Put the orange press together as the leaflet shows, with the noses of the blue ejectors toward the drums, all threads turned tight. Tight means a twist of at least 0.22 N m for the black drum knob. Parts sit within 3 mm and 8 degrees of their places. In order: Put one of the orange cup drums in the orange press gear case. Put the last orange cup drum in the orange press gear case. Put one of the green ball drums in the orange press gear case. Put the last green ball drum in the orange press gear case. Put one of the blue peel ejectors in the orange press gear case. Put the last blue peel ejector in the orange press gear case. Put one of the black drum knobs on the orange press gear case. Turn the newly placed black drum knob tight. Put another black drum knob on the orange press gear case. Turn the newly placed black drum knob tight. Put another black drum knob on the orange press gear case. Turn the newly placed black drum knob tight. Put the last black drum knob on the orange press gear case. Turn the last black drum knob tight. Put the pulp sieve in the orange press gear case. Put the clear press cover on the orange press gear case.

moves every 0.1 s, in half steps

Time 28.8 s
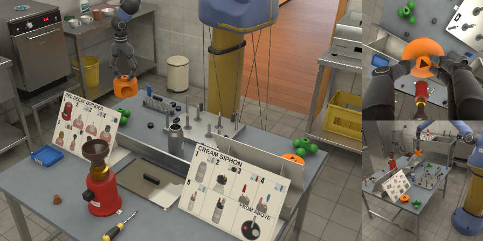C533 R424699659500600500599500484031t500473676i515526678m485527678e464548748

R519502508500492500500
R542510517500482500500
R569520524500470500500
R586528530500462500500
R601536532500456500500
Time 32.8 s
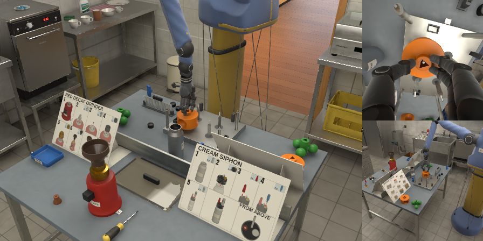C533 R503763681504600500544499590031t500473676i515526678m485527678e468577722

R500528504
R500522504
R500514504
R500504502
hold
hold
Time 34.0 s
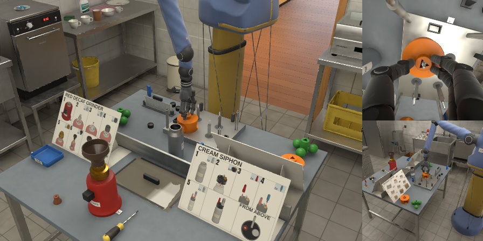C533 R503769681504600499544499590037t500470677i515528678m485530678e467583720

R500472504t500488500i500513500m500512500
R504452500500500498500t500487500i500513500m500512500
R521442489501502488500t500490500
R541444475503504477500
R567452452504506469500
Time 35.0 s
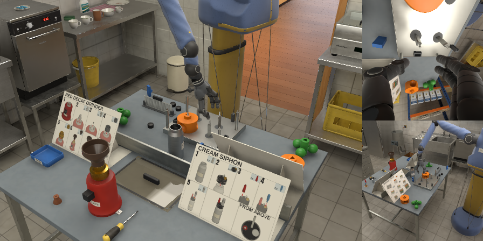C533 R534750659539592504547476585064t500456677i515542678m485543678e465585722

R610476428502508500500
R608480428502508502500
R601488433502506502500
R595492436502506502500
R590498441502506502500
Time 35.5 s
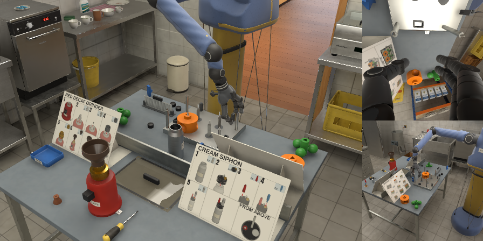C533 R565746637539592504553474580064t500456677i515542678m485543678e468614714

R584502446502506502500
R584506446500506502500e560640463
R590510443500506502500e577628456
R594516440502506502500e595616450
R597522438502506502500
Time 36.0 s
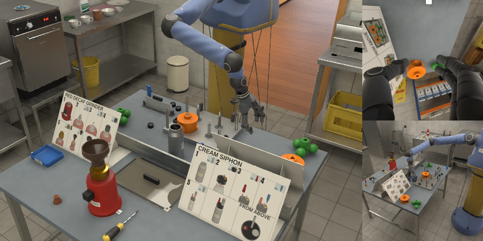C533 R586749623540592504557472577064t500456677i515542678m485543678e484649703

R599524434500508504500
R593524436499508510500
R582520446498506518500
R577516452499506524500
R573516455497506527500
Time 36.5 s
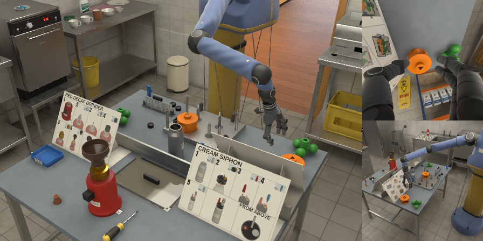C533 R612756605528596504565478573064t500456677i515542678m485543678e517665689

R573520455495506529500
R569522455496506531500
R565528458496506531500e660476458
R554532465495504529500e649464466
R533528476494504521500e612468476
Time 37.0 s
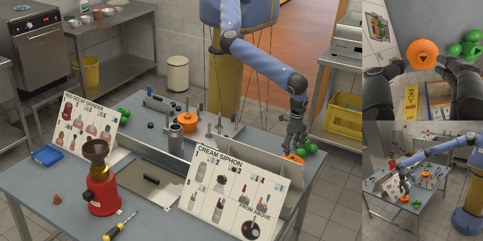C533 R629765594505600502571495570064t500456677i515542678m485543678e556661678

R511524491495502513500e565480488
R498512496495500507500e534488494
R496502502e522500497
hold
hold
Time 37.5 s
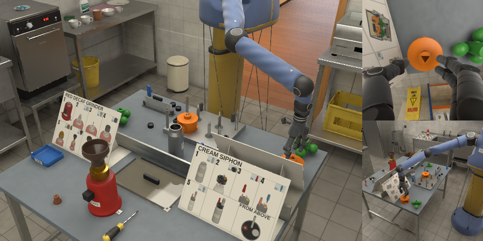C533 R629768593500600500572500570064t500456677i515542678m485543678e562659677

hold
hold
hold
R499496506
hold
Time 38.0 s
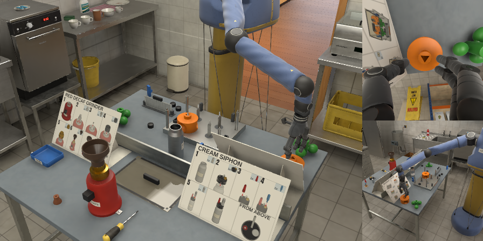C533 R629768593500600500572500570064t500456677i515542678m485543678e562659677

hold
hold
R505508507t500505500i500495500m500495500e524498497
R505520511e524498497
R503528512t500505500i500495500m500495500
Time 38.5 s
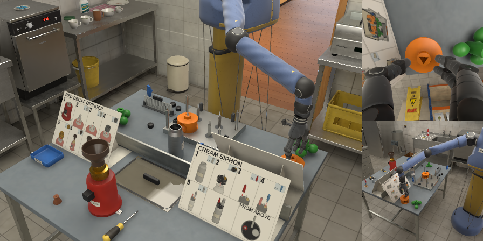C533 R630771594500600500572500570056t500460677i515539678m485539678e563658677

R501532508500502500500t500505500i500495500m500494500
R499528506t500505500i500495500m500494500
R498518504500500500500t500505500i500495500m500494500
Rt500506500i500495500m500494500
R500498504t500506500i500495500m500494500
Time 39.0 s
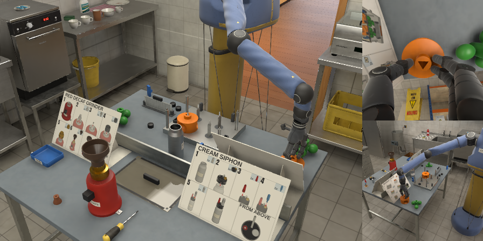C533 R630777594500600501572500569043t500466677i515533678m485532678e565661677

Rt500506500i500495500m500494500
Rt500506500i500495500m500494500
Rt500500499i500495500m500498500
Rt500500499i500495500m500499499
Rt500506498i500497499m500495498
Rt500516496i500492498m500489497
Rt500520494i500490496m500486496
Ri500489496
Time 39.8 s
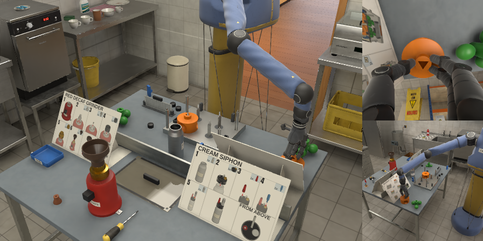C533 R630777594500600500572500569032t500472676i515526678m485527678e565661677

hold
hold
R498474504t500517495
R495452507498502498500
R480428519495504495500t500519494i500487496m500484496
R462416533495506491500t500522492i500484495m500482494
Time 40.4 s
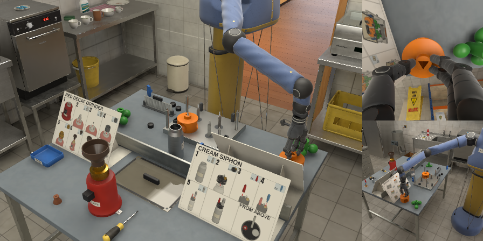C533 R628769595502600498573500568032t500472677i515526678m485527678e555658677

R443414543495506489500t500523491i500483494m500481493
R432418551494508487500
R428418555497508488500m500481494
R424418557499508492500
R424418557501510494500e394436527
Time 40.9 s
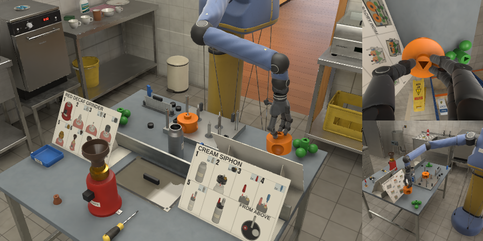C533 R610748608510599492578497563031t500473677i515526678m485527678e518650684

R424418557503510496500e405430528
R421418560504508498500e410442535
R419420560504508500500
R415426563504508500500
R411438565504508498500
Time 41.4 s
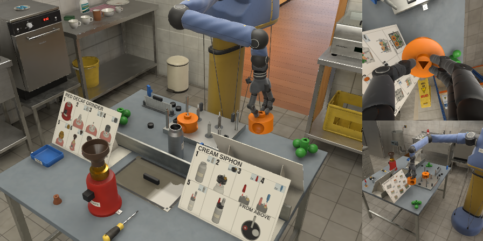C533 R588728623511599491583495556031t500473677i515526678m485527678e491633695

R403458568504510498500
R400480573504510500500
R400500575504508500500
R402514572504508500500
R402520572504508502500
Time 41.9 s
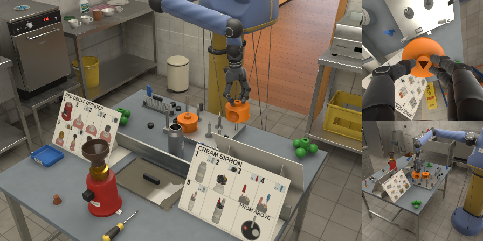C533 R564724640511599492587494549031t500473677i515526678m485527678e468617714

R402520572507510505500
R405520568509510509500
R413524563509508511500e470470538
R430530551507506509500
R450534538507506507500
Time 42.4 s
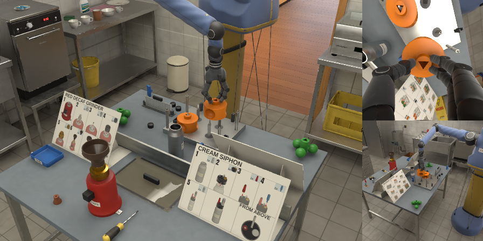C533 R539732657504600497591498542031t500473677i515526678m485527678e458605726

R469532526505504507500
R487524512
R497514504
R500502504
R502494504500500500500
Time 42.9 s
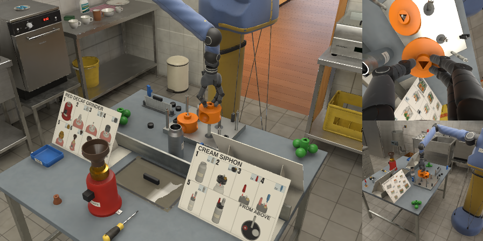C533 R533740661500600500592500540031t500473677i515526678m485527678e458606726

hold
hold
R500502500498500498500
R500510498496498497500
R498514500498498496500
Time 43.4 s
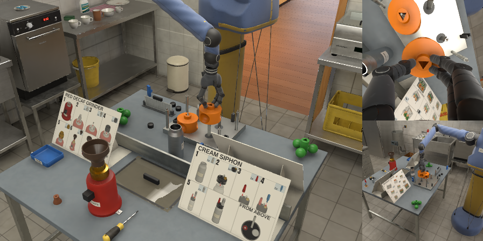C533 R533741661501600499591499540031t500473677i515526678m485527678e458606726

R500514502
R500516504
R500516504
R500514504
R500514504
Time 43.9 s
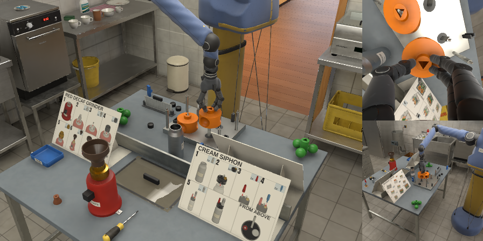C533 R533747661502600499591498541031t500473677i515526678m485527678e459607724

R500514504
R500516502
R498520502
R498526504498500500500
R500530504
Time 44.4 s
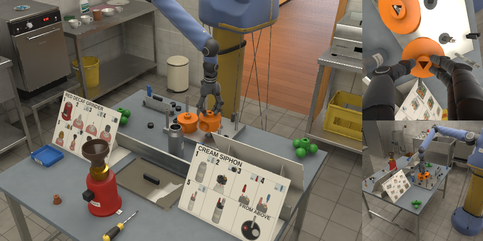C533 R533754661502600498591499541031t500473677i515526678m485527678e460609722

R500530504
R500530502
R500530504
R500532504
R500530502
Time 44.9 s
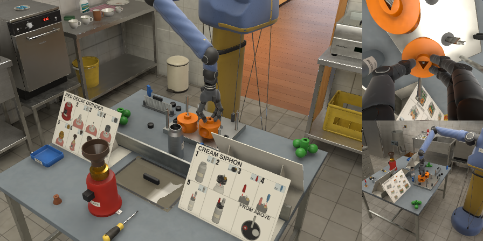C533 R533764661502600498591499541031t500473677i515526678m485527678e463613719

R500522502
R500514504
R500506504
R500498504
hold
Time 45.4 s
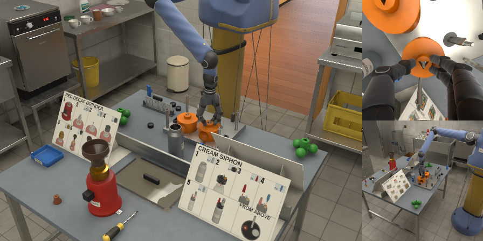C533 R533769661502600498591499541031t500473676i515526678m485527678e464615718

hold
R500498504t500514495i500489497m500487496
Rt500503499i500497499m500497499
Rt500499500i500501500m500501500
Rt500498500i500503500m500503500
R500496502t500497500i500503500m500503500
R500490502t500495500i500505500m500505500
R500472502t500487500i500513500m500513500
R504454503500500498500t500488500
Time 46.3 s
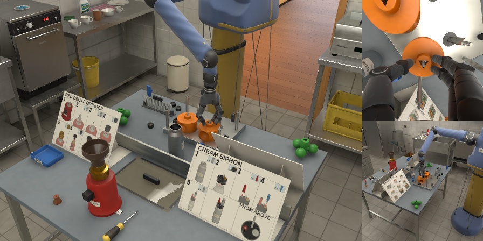C533 R533767661502600498591499541046t500465677i515533678m485534679e463614719

R522448497501498492500i500509500
R547452490502498484500
R580468482503496475500
R606482473503494471500
R619494469503494475500
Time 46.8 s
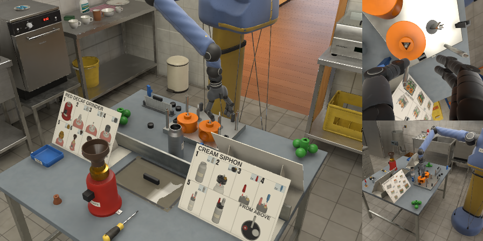C533 R550757657519598500589483543063t500456677i515542678m485542678e464614718

R623500469502496482500
R629502470499496488500
R630500472498496496500
R628500472498496500500
R626502473498494500500
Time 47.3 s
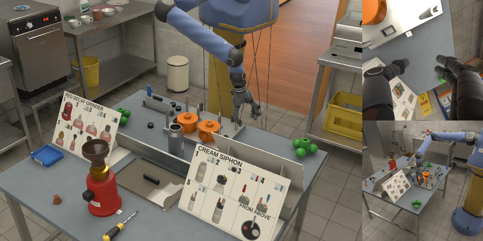C533 R584758648527596502585475547063t500456677i515542678m485542678e478631705

R626500473498494500500e588560441
R626500473498496500500
R629500470498496500500
R627502470498496502500
R629502470497496508500
